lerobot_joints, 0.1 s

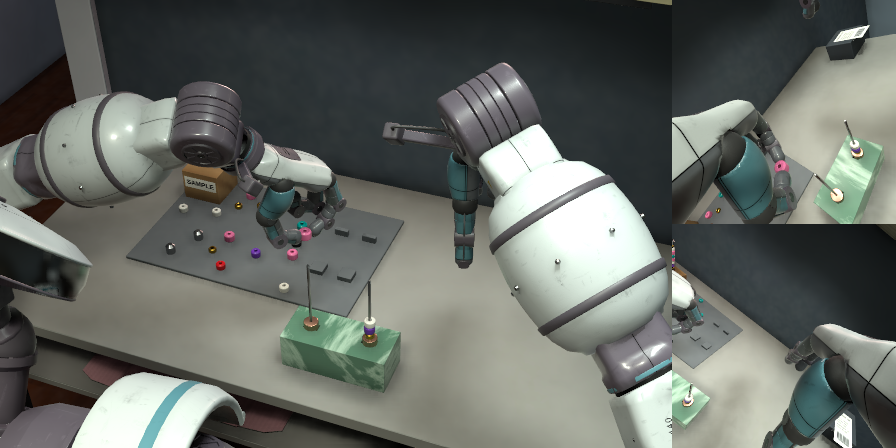R joints 97 78 -23 125 -99 97 -140, 590 -403 306, 0 0 -100, 100 0 0, 119, tips 21 -14 152, 30 130 154, 6 130 155. L joints 116 19 -65 115 60 -90 48, 644 -161 188, 1 -1 -100, -77 64 -1, 3, tips 25 -41 133, 27 -75 135, 9 -55 81. Torso joints 272. Base. Camera -407 -519 1071, 76 22 -61, 26 -96 -3
{"right_j1.pos": 96.7, "right_j2.pos": 77.7, "right_j3.pos": -22.6, "right_j4.pos": 125.4, "right_j5.pos": -98.7, "right_j6.pos": 97.5, "right_j7.pos": -140.4, "right_grip.pos": 100, "right_thumb_x.pos": 21.3, "right_thumb_y.pos": -13.6, "right_thumb_z.pos": 151.9, "right_index_x.pos": 29.9, "right_index_y.pos": 129.6, "right_index_z.pos": 153.6, "right_middle_x.pos": 5.8, "right_middle_y.pos": 130.3, "right_middle_z.pos": 154.5, "left_j1.pos": 116.2, "left_j2.pos": 18.9, "left_j3.pos": -64.7, "left_j4.pos": 115.1, "left_j5.pos": 60.4, "left_j6.pos": -89.7, "left_j7.pos": 48.1, "left_grip.pos": 3, "left_thumb_x.pos": 24.5, "left_thumb_y.pos": -41.1, "left_thumb_z.pos": 132.8, "left_index_x.pos": 26.6, "left_index_y.pos": -74.7, "left_index_z.pos": 135.0, "left_middle_x.pos": 9.0, "left_middle_y.pos": -54.9, "left_middle_z.pos": 81.1, "t1.pos": 271.5, "forward.pos": 0.0, "left.pos": 0.0, "turn_left.pos": 0.0}

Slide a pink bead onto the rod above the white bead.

{"right_j1.pos": 96.6, "right_j2.pos": 77.8, "right_j3.pos": -22.5, "right_j4.pos": 125.4, "right_j5.pos": -98.6, "right_j6.pos": 97.3, "right_j7.pos": -140.4, "right_grip.pos": 100, "right_thumb_x.pos": 21.2, "right_thumb_y.pos": -13.5, "right_thumb_z.pos": 151.9, "right_index_x.pos": 30.0, "right_index_y.pos": 129.5, "right_index_z.pos": 153.6, "right_middle_x.pos": 5.7, "right_middle_y.pos": 130.2, "right_middle_z.pos": 154.5, "left_j1.pos": 117.5, "left_j2.pos": 12.8, "left_j3.pos": -65.8, "left_j4.pos": 113.5, "left_j5.pos": 58.8, "left_j6.pos": -91.8, "left_j7.pos": 51.9, "left_grip.pos": 0, "left_thumb_x.pos": 24.0, "left_thumb_y.pos": -43.8, "left_thumb_z.pos": 131.9, "left_index_x.pos": 27.6, "left_index_y.pos": -72.0, "left_index_z.pos": 133.8, "left_middle_x.pos": 8.9, "left_middle_y.pos": -54.9, "left_middle_z.pos": 80.9, "t1.pos": 271.4, "forward.pos": 0.0, "left.pos": 0.0, "turn_left.pos": 0.0}
